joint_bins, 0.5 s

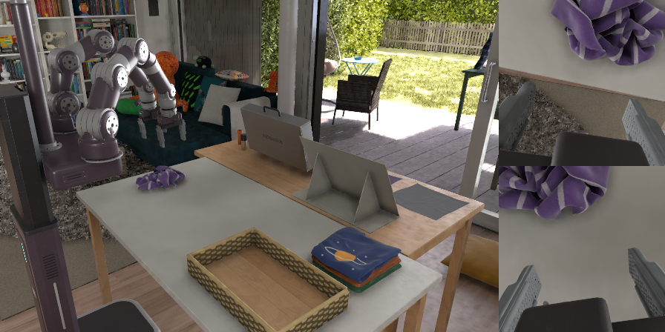R joints -33 35 18 86 0 34 -57, 453 65 1031, 9 6 -99, 100 0 9, 94. L joints 7 12 44 89 0 29 -97, 450 236 1027, 10 1 -100, -100 0 -10, 94. Torso joints 814. Base. Camera -348 -1462 1602, 58 72 -38, 78 -63 0

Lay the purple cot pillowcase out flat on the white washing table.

127 129 128 127 127 129 129 255 129 128 128 128 129 128 126 255 128 127 138 128
